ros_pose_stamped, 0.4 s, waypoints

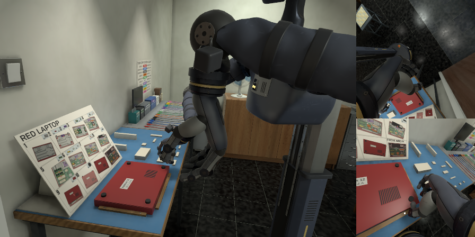R 442 -144 60, 24 14 -96, 50 -87 0, 27, tips 16 18 109, 16 77 110, 6 44 74, -10 40 65, -22 39 59. L 444 380 331, 62 -16 -77, 74 -21 64, 31, tips 15 -24 124, 21 -70 125, 4 -69 125, -12 -69 122, -28 -72 110. Base. Camera 484 724 522, -11 -95 -29, -99 10 4
right_pose: {position: {x: 0.4424, y: -0.1444, z: 0.0603}, orientation: {x: -0.956, y: -0.257, z: -0.134, w: 0.036}}
right_gripper: {position: 0.0268}
right_thumb: {thumb_x: 0.0160, thumb_y: 0.0184, thumb_z: 0.1093}
right_index: {index_x: 0.0159, index_y: 0.0767, index_z: 0.1100}
right_middle: {middle_x: 0.0061, middle_y: 0.0437, middle_z: 0.0735}
right_ring: {ring_x: -0.0099, ring_y: 0.0400, ring_z: 0.0649}
right_little: {little_x: -0.0215, little_y: 0.0389, little_z: 0.0589}
left_pose: {position: {x: 0.4437, y: 0.3802, z: 0.3310}, orientation: {x: 0.747, y: 0.570, z: 0.211, w: 0.270}}
left_gripper: {position: 0.0305}
left_thumb: {thumb_x: 0.0147, thumb_y: -0.0238, thumb_z: 0.1241}
left_index: {index_x: 0.0212, index_y: -0.0695, index_z: 0.1253}
left_middle: {middle_x: 0.0043, middle_y: -0.0691, middle_z: 0.1251}
left_ring: {ring_x: -0.0121, ring_y: -0.0694, ring_z: 0.1219}
left_little: {little_x: -0.0278, little_y: -0.0718, little_z: 0.1096}
base: {forward: 0.0000, left: 0.0000, turn_left: 0.000}

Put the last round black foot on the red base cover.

right_pose: {position: {x: 0.4228, y: -0.2102, z: 0.1111}, orientation: {x: -0.956, y: -0.257, z: -0.134, w: 0.036}}
right_gripper: {position: 0.0392}
right_thumb: {thumb_x: 0.0149, thumb_y: 0.0097, thumb_z: 0.1153}
right_index: {index_x: 0.0154, index_y: 0.0846, index_z: 0.1160}
right_middle: {middle_x: 0.0061, middle_y: 0.0438, middle_z: 0.0738}
right_ring: {ring_x: -0.0099, ring_y: 0.0401, ring_z: 0.0660}
right_little: {little_x: -0.0214, little_y: 0.0388, little_z: 0.0595}
left_pose: {position: {x: 0.4439, y: 0.3800, z: 0.3309}, orientation: {x: 0.747, y: 0.570, z: 0.211, w: 0.270}}
left_gripper: {position: 0.0308}
left_thumb: {thumb_x: 0.0146, thumb_y: -0.0237, thumb_z: 0.1242}
left_index: {index_x: 0.0213, index_y: -0.0696, index_z: 0.1253}
left_middle: {middle_x: 0.0043, middle_y: -0.0690, middle_z: 0.1252}
left_ring: {ring_x: -0.0127, ring_y: -0.0688, ring_z: 0.1217}
left_little: {little_x: -0.0281, little_y: -0.0714, little_z: 0.1089}
